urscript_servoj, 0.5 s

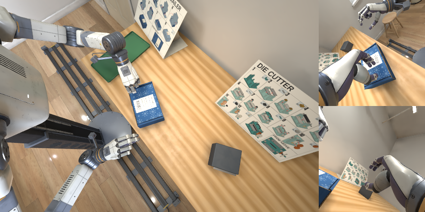R joints -36 50 -33 119 72 70 -52, 345 -279 163, 92 -10 -37, 37 -3 93, 48, tips 15 15 124, 24 78 125, 6 79 125, -10 40 66, -21 39 60. L joints 34 19 -48 106 -118 81 145, 421 -24 147, 0 0 -100, 6 100 0, 28, tips 15 -25 124, 24 -68 126, 6 -68 126, -10 -40 66, -22 -40 59. Torso joints 800. Base. Camera 460 -390 798, 7 31 -95, 91 -42 -7
servoj([-0.6351, 0.8753, -0.5771, 2.0808, 1.2527, 1.2182, -0.9070]) # right
rq_move(127) # right
set_thumb([0.015, 0.015, 0.124]) # right
set_index([0.024, 0.078, 0.125]) # right
set_middle([0.006, 0.079, 0.125]) # right
set_ring([-0.010, 0.040, 0.066]) # right
set_little([-0.021, 0.039, 0.060]) # right
servoj([0.5887, 0.3396, -0.8456, 1.8513, -2.0636, 1.4191, 2.5391]) # left
rq_move(181) # left
set_thumb([0.015, -0.025, 0.124]) # left
set_index([0.024, -0.068, 0.126]) # left
set_middle([0.006, -0.068, 0.126]) # left
set_ring([-0.010, -0.040, 0.066]) # left
set_little([-0.022, -0.040, 0.059]) # left
set_torso([0.800])
set_base([0.000, 0.000, 0.0000])

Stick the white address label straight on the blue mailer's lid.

servoj([-0.6609, 0.9116, -0.5514, 2.0935, 1.2689, 1.2330, -0.8897]) # right
rq_move(120) # right
set_thumb([0.015, 0.014, 0.124]) # right
set_index([0.024, 0.080, 0.125]) # right
set_middle([0.006, 0.080, 0.125]) # right
set_little([-0.021, 0.039, 0.059]) # right
servoj([0.5753, 0.4817, -0.7370, 1.9474, -1.9664, 1.4529, 2.5439]) # left
rq_move(144) # left
set_thumb([0.015, -0.018, 0.125]) # left
set_index([0.024, -0.076, 0.126]) # left
set_middle([0.006, -0.074, 0.126]) # left
set_little([-0.021, -0.039, 0.059]) # left
set_base([0.000, 0.000, 0.0001])
